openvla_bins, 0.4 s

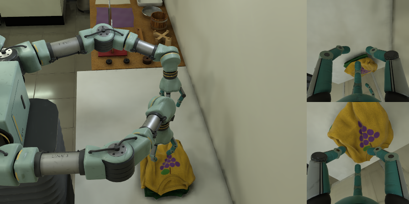R 24 195 1278, -2 74 67, 52 58 -62, 58, tips 0 -42 147, 30 17 146, -30 17 147. L 78 15 1464, 5 83 55, 97 -17 16, 46, tips 0 31 147, 27 -15 147, -26 -15 147. Base. Camera 1995, 6 -70 -71

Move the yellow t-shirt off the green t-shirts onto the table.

115 121 136 123 96 99 66 128 132 127 122 125 127 134 125 126 130 143 120 125 131 127 82 128 128 128 128 128 128 128 128 128 128 128 128
